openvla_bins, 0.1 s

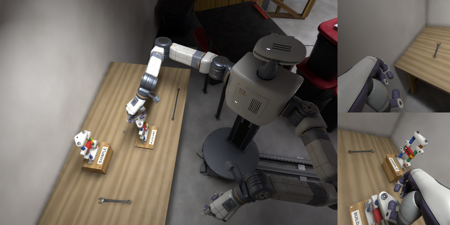R -159 41 1120, 7 67 74, -84 44 -32, 11, tips 17 28 106, 18 66 107, 7 44 74, -10 40 66, -21 39 59. L 153 344 822, -24 33 91, 71 -58 40, 14, tips 17 -26 107, 17 -68 108, 6 -43 74, -10 -40 66, -22 -39 60. Base. Camera 1157, -4 -56 -83

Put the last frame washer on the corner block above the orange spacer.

121 117 140 130 130 132 31 128 128 128 128 128 128 128 128 128 128 128 128 128 128 128 128 128 128 128 128 128 37 128 128 128 128 128 128 128 128 128 128 128 128 128 128 128 128 128 128
